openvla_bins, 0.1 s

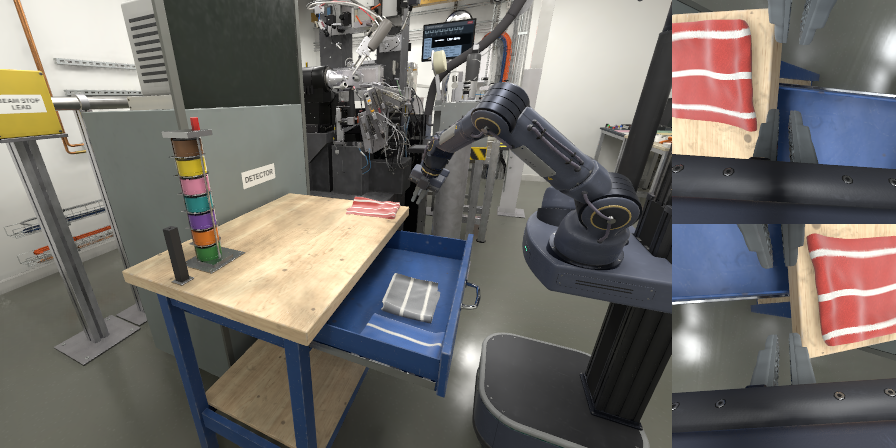R 339 -121 1219, -40 87 28, -85 -47 25, 10. L 300 -92 1148, -19 70 69, 84 48 -25, 10. Base. Camera 1247, -3 -93 -37

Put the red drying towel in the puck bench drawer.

115 128 134 128 128 128 23 115 128 133 128 128 128 23 128 128 128
